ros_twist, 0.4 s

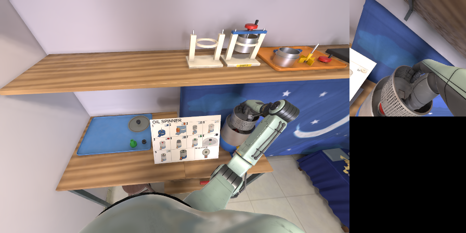R 336 -642 1075, 13 -10 -99, 83 -54 16, 67, tips 20 21 149, 30 112 150, 8 102 151, -13 48 80. Base. Head -30 47. Camera 99 -41 1628, 59 -34 -73, -50 -86 0

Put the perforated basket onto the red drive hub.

twist: {linear: {x: 0.001, y: 0.002, z: -0.027}, angular: {x: 0.02, y: -0.01, z: 0.02}}
gripper: {position: 0.115}
thumb: {thumb_x: 0.000, thumb_y: 0.000, thumb_z: 0.000}
index: {index_x: 0.000, index_y: 0.000, index_z: 0.000}
middle: {middle_x: -0.003, middle_y: -0.003, middle_z: 0.000}
ring: {ring_x: 0.000, ring_y: 0.000, ring_z: 0.000}
cmd_vel: {linear: {x: 0.000, y: 0.000}, angular: {z: 0.000}}
head: {pan: 0.00, tilt: 0.00}
